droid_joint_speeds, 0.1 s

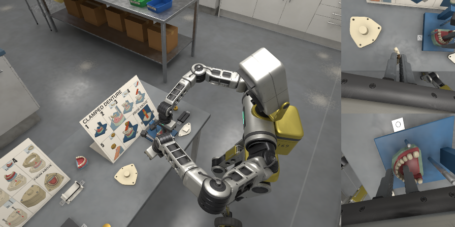R joints 91 15 -101 79 -87 80 0, 483 -33 56, -1 1 -100, 90 -44 -1, 21. L joints 124 44 -125 105 -78 51 19, 508 163 174, 35 -24 -91, -57 -82 0, 8. Torso joints 422. Base. Camera 326 665 1087, 12 -63 -77, -98 -17 -1

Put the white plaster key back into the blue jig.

[0.13, 0.02, 0.08, 0.05, 0.10, 0.13, 0.01, 0.81, 0.00, 0.00, 0.00, 0.00, 0.00, 0.00, 0.00, 1.00, 0.000, 0.000, 0.000, 0.00]
